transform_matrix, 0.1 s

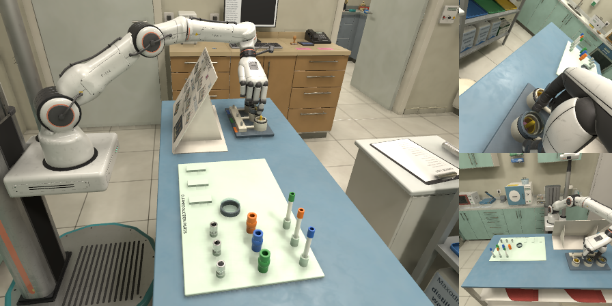R 743 173 70, 0 0 -100, 8 -100 0, 33, tips 15 29 176, 23 104 179, 9 64 90, -14 60 80, -31 59 73. Base. Camera 440 -939 541, 15 84 -52, 99 -16 4
matrix: 0.996 0.084 -0.001 0.743 0.084 -0.996 -0.005 0.173 -0.001 0.004 -1.000 0.070; gripper: 0.033; thumb: 0.015 0.029 0.176; index: 0.023 0.104 0.179; middle: 0.009 0.064 0.090; ring: -0.014 0.060 0.080; little: -0.031 0.059 0.073
base: 0.000 0.000 0.000

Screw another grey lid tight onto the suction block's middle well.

matrix: 0.997 0.083 -0.002 0.743 0.083 -0.997 -0.005 0.173 -0.003 0.004 -1.000 0.070; gripper: 0.040; thumb: 0.019 0.025 0.176; index: 0.021 0.109 0.178; middle: 0.009 0.063 0.097; ring: -0.014 0.057 0.089; little: -0.030 0.057 0.077
